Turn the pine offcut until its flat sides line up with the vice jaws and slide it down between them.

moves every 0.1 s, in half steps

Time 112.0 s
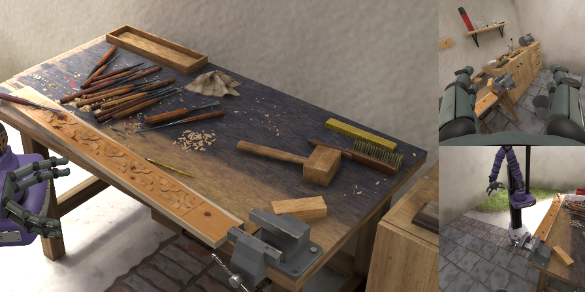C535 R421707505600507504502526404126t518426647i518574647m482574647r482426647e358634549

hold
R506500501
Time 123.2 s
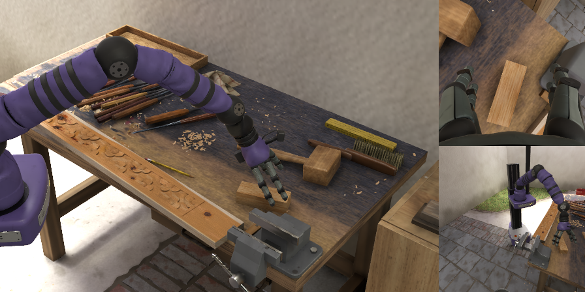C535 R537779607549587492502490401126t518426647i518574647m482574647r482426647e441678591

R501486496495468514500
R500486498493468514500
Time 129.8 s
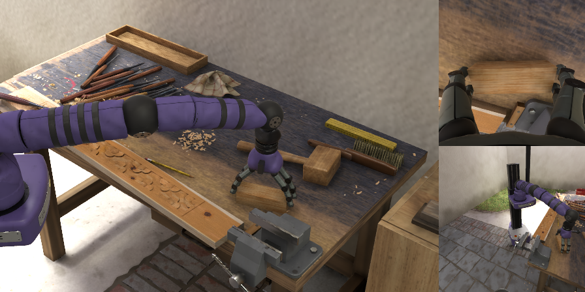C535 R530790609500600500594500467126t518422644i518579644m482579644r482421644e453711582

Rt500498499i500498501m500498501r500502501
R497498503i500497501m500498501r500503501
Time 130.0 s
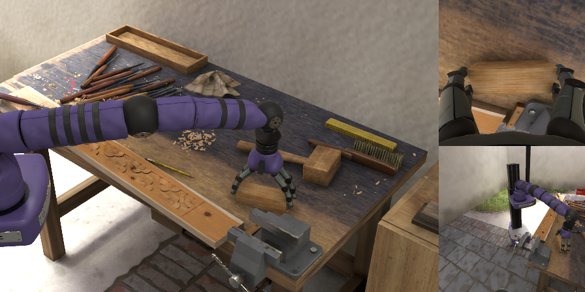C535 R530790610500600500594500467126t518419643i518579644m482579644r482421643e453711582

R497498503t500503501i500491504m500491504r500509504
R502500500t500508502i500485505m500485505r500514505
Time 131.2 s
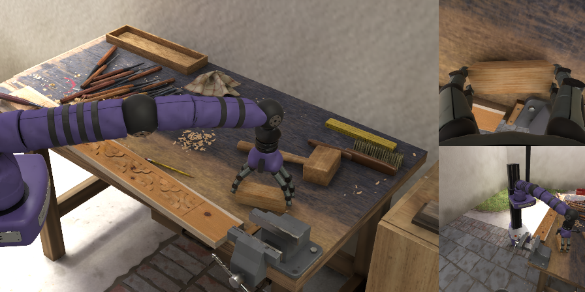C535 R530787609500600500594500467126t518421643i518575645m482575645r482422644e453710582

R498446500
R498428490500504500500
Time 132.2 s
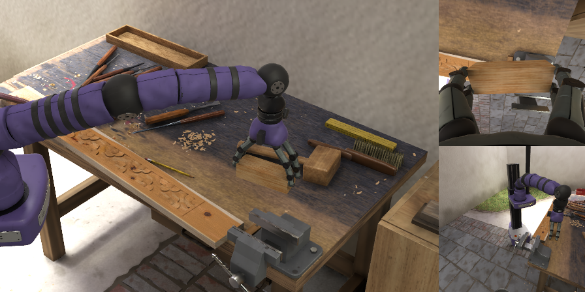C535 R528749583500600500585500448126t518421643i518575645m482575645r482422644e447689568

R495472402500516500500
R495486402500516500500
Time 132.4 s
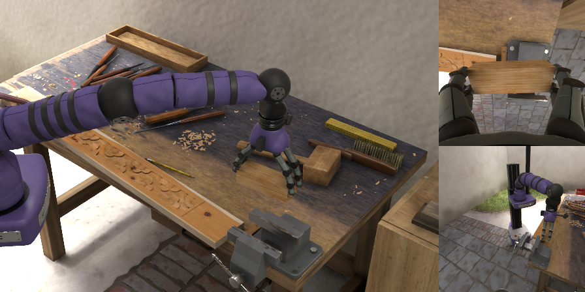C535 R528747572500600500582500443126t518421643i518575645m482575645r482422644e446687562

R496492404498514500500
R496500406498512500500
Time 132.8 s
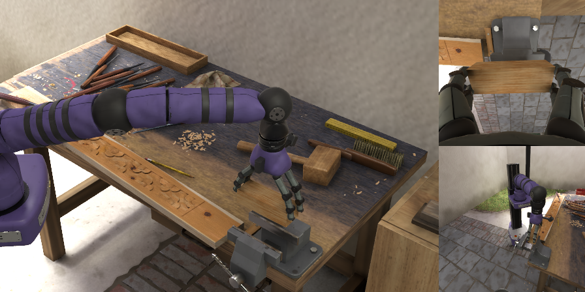C535 R527748551500600500577500436126t518421643i518575645m482575645r482422644e444689553

R497530453
R498532476
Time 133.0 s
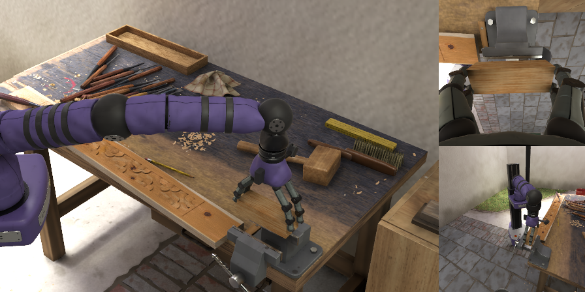C535 R527752547500600500577500436126t518421643i518575645m482575645r482422644e444690550

R499526488
R500516498
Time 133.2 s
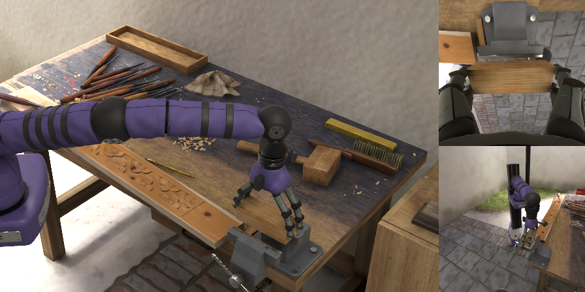C535 R527755547500600500577500436126t518421643i518575645m482575645r482422644e444691548

R500508500
R500502500500502500500
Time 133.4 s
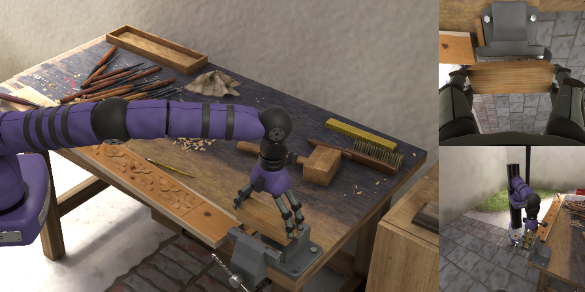C535 R527756547500600500576500436126t518421643i518575645m482575645r482422644e444692548

hold
R496496499
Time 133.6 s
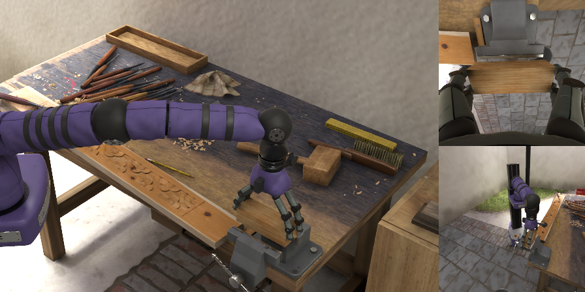C535 R527756546500600500576500435126t518421643i518575645m482575645r482422644e444692548

R498496500
hold
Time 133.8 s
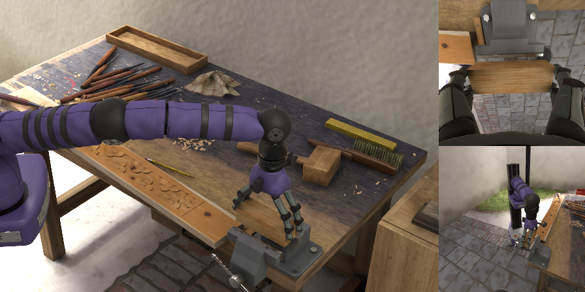C535 R527755546500600500576500435126t518421643i518575645m482575645r482422644e444692548

hold
R499504502
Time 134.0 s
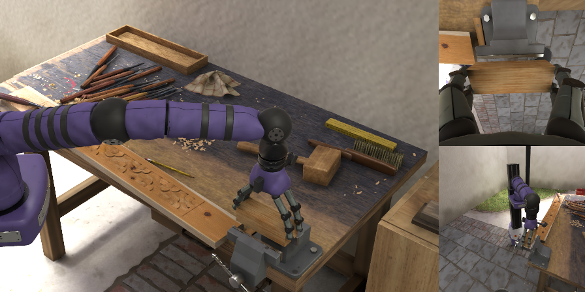C535 R527756546500600500576500435126t518421643i518575645m482575645r482422644e444692548

R499510502
R498514500
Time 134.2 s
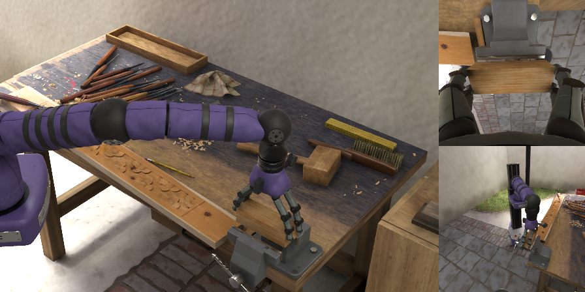C535 R527757547500600500576500435126t518421643i518575645m482575645r482422644e444692548

R498514499
R498516499
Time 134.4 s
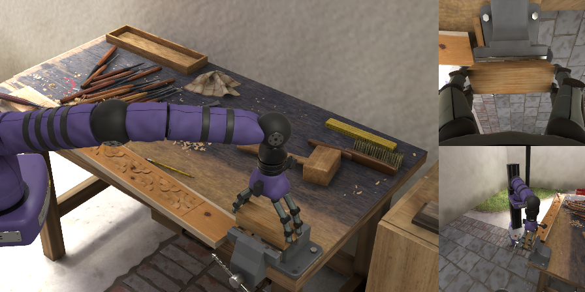C535 R527759547500600500576500435126t518421643i518575645m482575645r482422644e444692547

R498518499
R500524498
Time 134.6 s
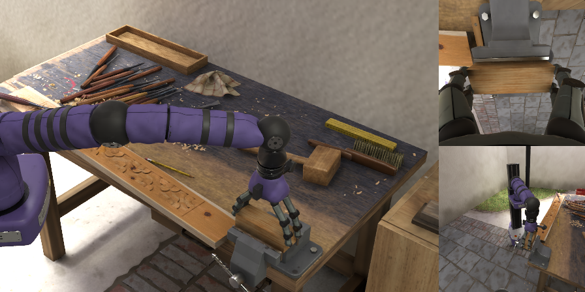C535 R527761547500600500576500435126t518421643i518575645m482575645r482422644e444692546

R500530498
R500536500
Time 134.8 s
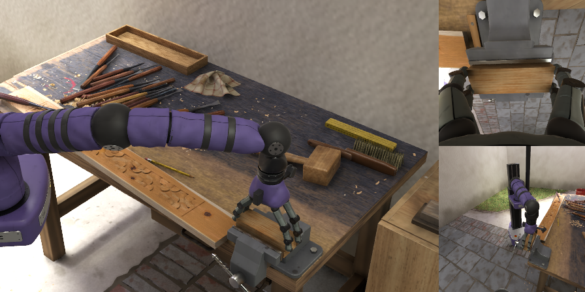C535 R527765546500600500576500435126t518421643i518575645m482575645r482422644e444694546

R498534500
R496530501e502504500
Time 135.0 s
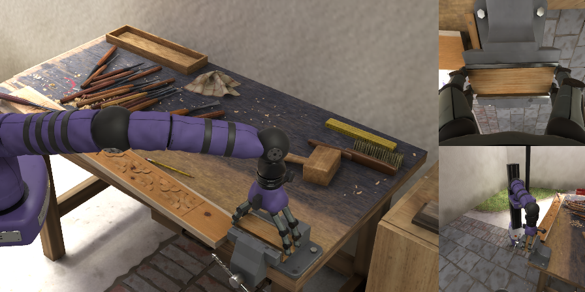C535 R527768547500600500576500435126t518421643i518575645m482575645r482422644e444695546

R500528498
R501522498
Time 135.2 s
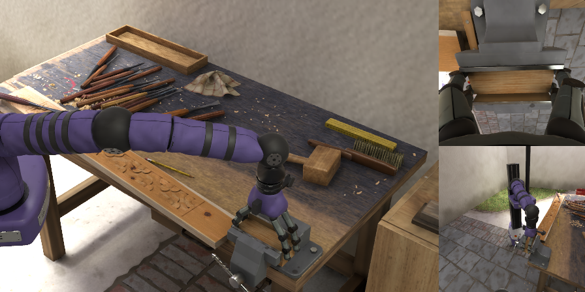C535 R527772547500600500576500435126t518421643i518575645m482575645r482422644e445696546

R500516498
R500510498
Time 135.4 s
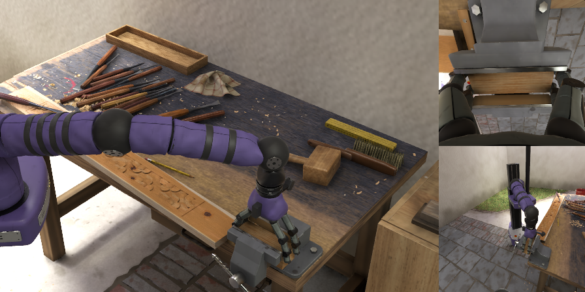C535 R527774546500600500576500435126t518421643i518575645m482575645r482422644e445697545

R500504500
hold
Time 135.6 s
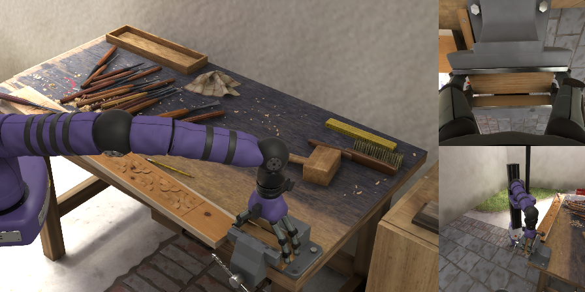C535 R527774546500600500576500435126t518421643i518575645m482575645r482422644e445697545

hold
R499502502t500503501i500495502m500494502r500508503
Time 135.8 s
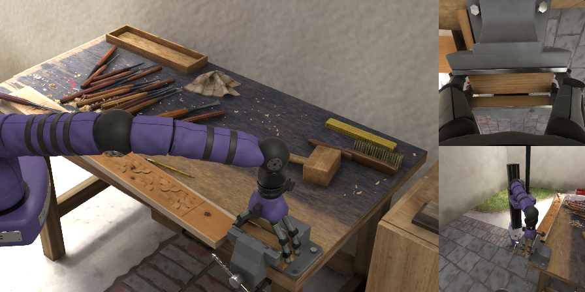C535 R527774546500600500576500435126t518421643i518575645m482575645r482422644e445697545

Rt501500500i500500501m500500501r500500501
R499502502t500499499i500501500m500501500r500499499
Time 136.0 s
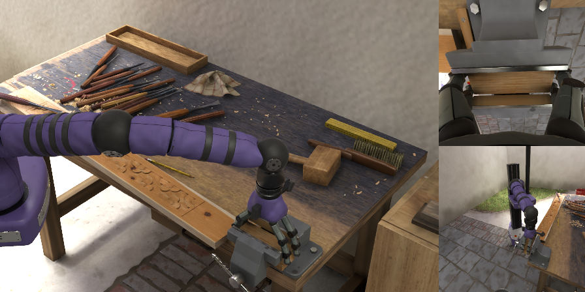C535 R526774546500600500576500435126t519421643i518576645m482577645r482421644e445697545

Rt500498499i500501500m500501500r500499499
R501500504t500498499i500501500m500501500r500499499
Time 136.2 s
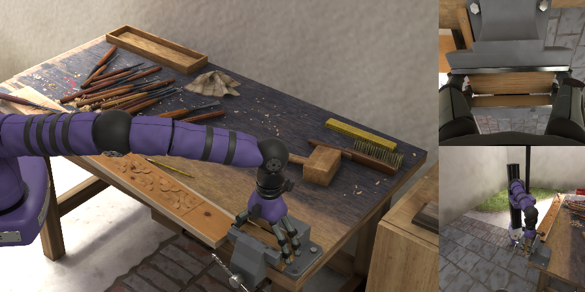C535 R526774546500600500576500435126t519419642i518578645m482578644r482420643e445697545

Rt500497498i500501499m500502499r500497498
Rt500497498i500506496m500506496r500495497
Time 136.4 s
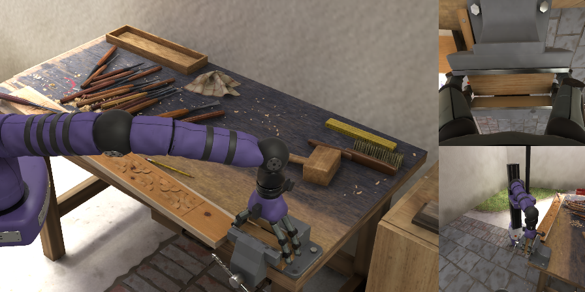C535 R527774546500600500576500435126t519418641i518578644m482579644r482418642e445697545

Rm500504497
Rr500499499
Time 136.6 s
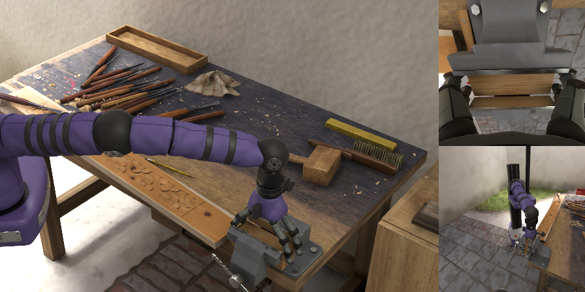C535 R527774547500600500576500435126t519416640i518583641m482583642r482415640e445697545

Rt500500501i500502499r500502501
R500494498t500494496i500505496m500505496r500497497
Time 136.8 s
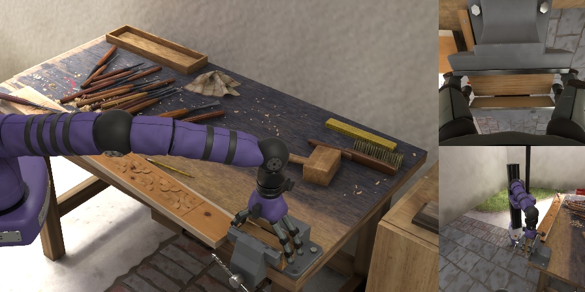C535 R527774547500600500576500435126t519416640i518584641m482583641r482416641e445697545

R500484498t500488491i500510493m500511493r500490494
R500466498t500483485i500515490m500516489r500484490
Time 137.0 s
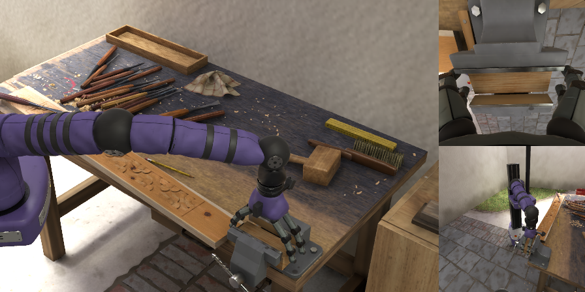C535 R527772546500600500576500435126t519407634i518590636m482590637r482410637e445697545

R496446501t500488489i500515490m500515490r500485490
R496434501498500492500t500494495
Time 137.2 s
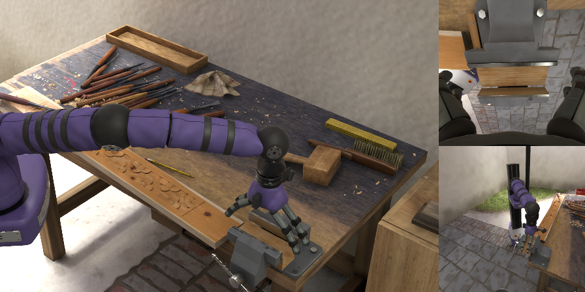C535 R526767547500600500576500435126t519401629i518598631m482598632r482402632e444694546

R498430499498500482500i500504497
R493438496495502472500t500498499
